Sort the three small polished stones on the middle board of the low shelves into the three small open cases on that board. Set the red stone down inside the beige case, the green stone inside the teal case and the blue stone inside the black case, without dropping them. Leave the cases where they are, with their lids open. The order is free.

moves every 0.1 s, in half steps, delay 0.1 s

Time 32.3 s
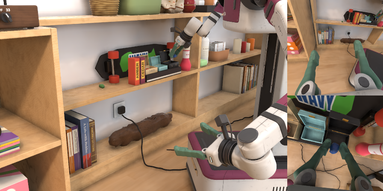C517 R542565660457580542569499573025e611480642 L533587441440512580572464559100e602535419

hold
R500498500500502500500
hold
R500500500
hold
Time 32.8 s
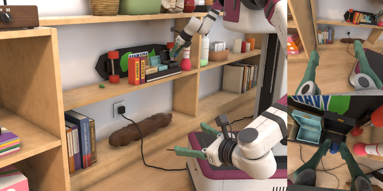C517 R543565663459581542569498572025e607475643 L533587441440512580572464559100e602535419

hold
R492506510
R483516517
R478526520
R478532520
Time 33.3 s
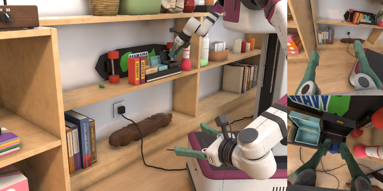C517 R541566666459581542570498572025e612484642 L533587441441512580572464559100e602535419

R485534512
R492534504
R497530501
R500526500
R500520500
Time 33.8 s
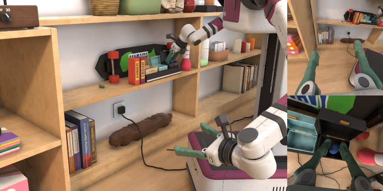C517 R538576668459581542569498572025e616506636 L533587441440512580572464559100e602535419

R500516500499500502510
R500508500
R502502501
hold
hold
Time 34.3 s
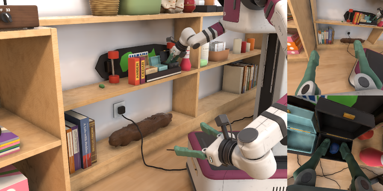C517 R538579668458580542569499572034e617511634 L533587441440512580572464559100e602535419

hold
R500482500
R499462497
R496450488502500501500
R490448475504500501503
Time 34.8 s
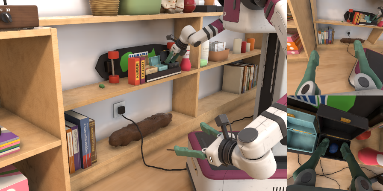C517 R538575668458580542570499572036e616505637 L533587441440512580572464559100e602535419

R481462448504500501500
R472478426504502501500
R469488416503502503500
R470494413501502503500
R470500413497502501500
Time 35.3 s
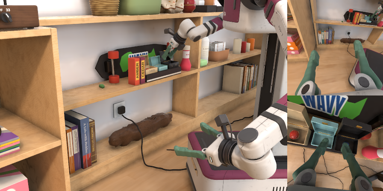C517 R533566655457578545570497571039e616511634 L533587441440512580572464559100e602535419

R468504414493502502500
R464508412492502499500
R462510412492502497500
R456512410491504497500
R453514408489506494500
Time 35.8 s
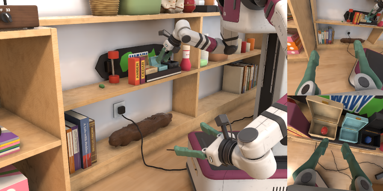C517 R523567628457580542572501570039e603547605 L533587441440512579572464559100e602535419

R448512409488504493500
R443512411488504491500
R438510414488504491500
R433510416488504491500
R430510423488504491500
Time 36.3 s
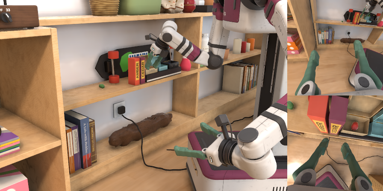C517 R510570606464586536575503567039e577555573 L533587441440512579572464559100e602535419

R426510428490502492500
R420510435494502494500
R414510445
R407512468504500501500
R402516490509498505500
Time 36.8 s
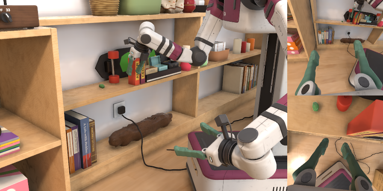C517 R486573584472591531577502564039e556548562 L533587441440512579572464559100e602535419

R400518511512496509500
R406518525513496511500
R416516533511496510500
R428516533509494512500
R447514528507494511500
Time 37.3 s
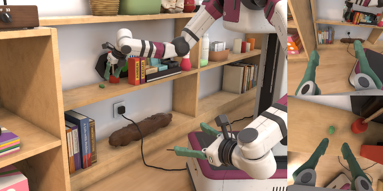C517 R460577587467586540575498566039e538538565 L533587441440512579572464559100e602535419

R465510521
R480506514502498505500
hold
hold
hold
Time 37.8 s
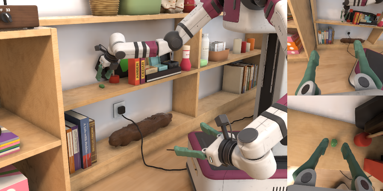C517 R452580591462582542573499568039e533533567 L533587441440512580572464559100e602535419

hold
R495514509
R488528515
R488534515498498499500
R491534512
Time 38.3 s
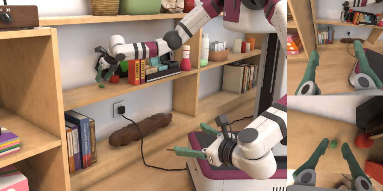C517 R450583593461582542573499568039e532532568 L533587441440512580572464559100e602535419

R494532506
R495526502
R500514500
R500504500
hold
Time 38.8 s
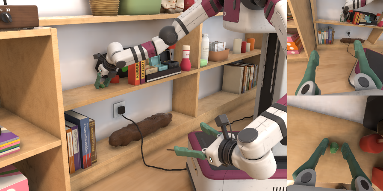C517 R449590594461582541573500569039e528528568 L533587441440512580572464559100e602535419

R500500500500500500462
hold
hold
hold
hold
hold
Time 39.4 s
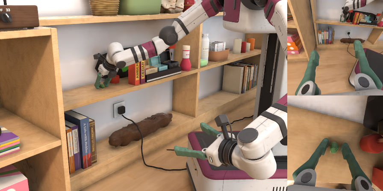C517 R449590594461582541573500569036e528528568 L533587441440512580572464559100e602535419

hold
hold
hold
hold
hold
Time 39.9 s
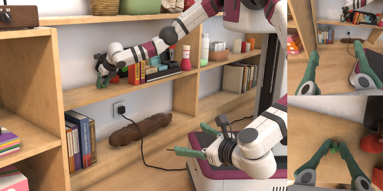C517 R449590594461582541573500569023e528528568 L533587441440512580572464559100e602535419

hold
R500484500
R503466499
R514458490
R528460481497500497500
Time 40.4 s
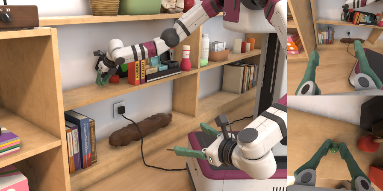C517 R449587594461582541572500569023e530530569 L533587441440512580572464559100e602535419

R543466475496500494500
R555474471494500494500
R563478468492500493500
R571480468490498492500
R580482474488498491500
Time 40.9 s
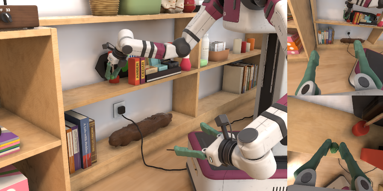C517 R463577586464586535572502570023e541540566 L533587441441512580572464559100e602535419

R586484480488498493500
R591486495489498494500
R596490511491498495500
R590492533494496498500
R583494552500496500500
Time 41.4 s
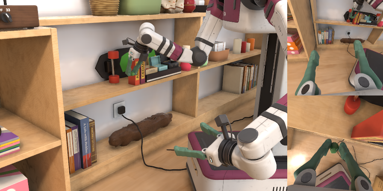C517 R486573584466590526570506571023e558549562 L533587441441512580572464559100e602535419

R578496567505498504500
R571498573509498505500
R565496579511498506500
R562494582510500508500
R557494584508500507500
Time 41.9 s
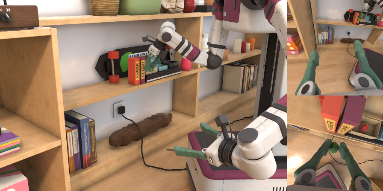C517 R507572602461588528567506574023e578555575 L533587441441512580572464559100e602535419

R553494588509500505500
R548492590509500505500
R543488588509500505500
R536486583508500503500
R529486579506500500500
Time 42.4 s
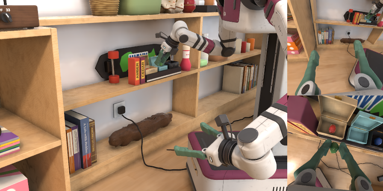C517 R522569628456582536567503574023e601546606 L533587441441512580572464559100e602535419

R526486575504502499500
R522486570503502499500
R515488552
R510492536503500499500
R505494517
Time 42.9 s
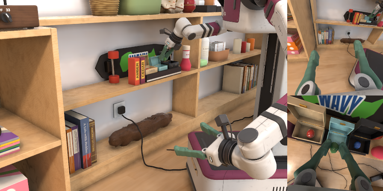C517 R527566645457582538568501573023e611518633 L533587441440512580572464559100e602535419

hold
hold
R499500502
hold
hold
R493506508
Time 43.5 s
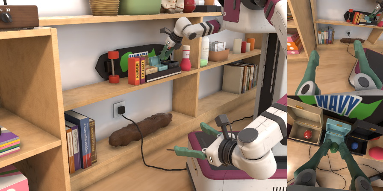C517 R528566647457582539568500573023e611514635 L533587441440512580572464559100e602535419

R484514515500502500500
R478522520
R477528522
R484532513
R494534506500500500500
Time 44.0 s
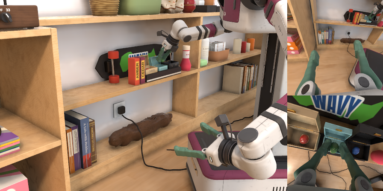C517 R524569651458582539568500573023e608521632 L533587441440512580572464559100e602535419

R499530502
R500524500
R501520498
R500516500500500500510
R500508500500500500508
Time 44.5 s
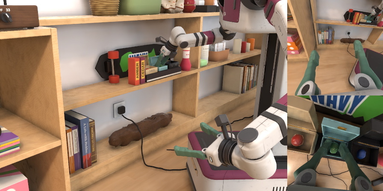C517 R523578652458582539568500573023e607529626 L533587441440512580572464559100e602535419

R500502500
hold
hold
hold
hold
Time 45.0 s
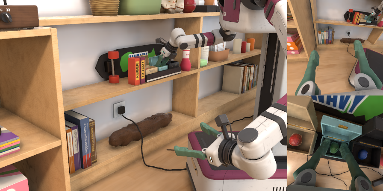C517 R523579652458582539568500573033e607530626 L533587441440512580572464559100e602535419

hold
hold
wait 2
R500482500
R501464498
R505448493502500501500
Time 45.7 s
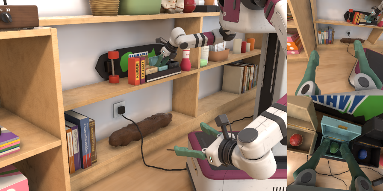C517 R522578652458582539568500573031e607528627 L533587441440512580572464559100e602535419

R512442483504500501540
R530454458506498506540
R549468437511496510540
R557480436512496513540
R555486443510498514540
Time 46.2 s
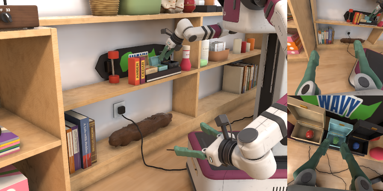C517 R529565643453578543567499574031e615522628 L533587441440512579572464559100e602535419

R542490460507500511540
R529494474506502506540
R515498488503500503540
R505500498500500500540
R500502500500500500533
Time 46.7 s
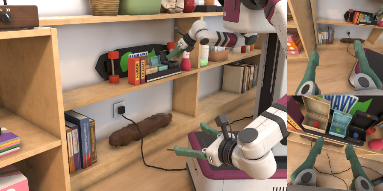C517 R539562633447570547567500574068e629532609 L533587441440512580572464559100e602535419

hold
hold
hold
hold
hold
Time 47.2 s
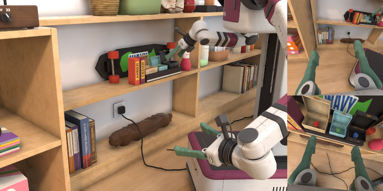C517 R539562633447570547567500574100e629532608 L533587441440512580572464559100e602535419

hold
hold
hold
hold
hold
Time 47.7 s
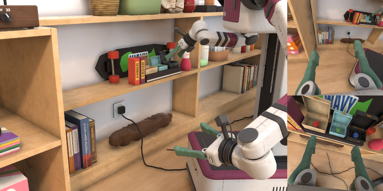C517 R539562633447570547567500574100e629532608 L533587441440512579572464559100e602535419

hold
hold
hold
hold
hold
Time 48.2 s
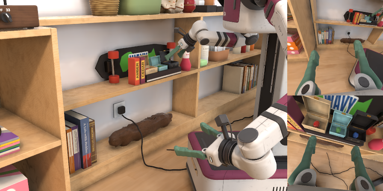C517 R539562633447570547567500574100e629532608 L533587441440512579572464559100e602535419

done
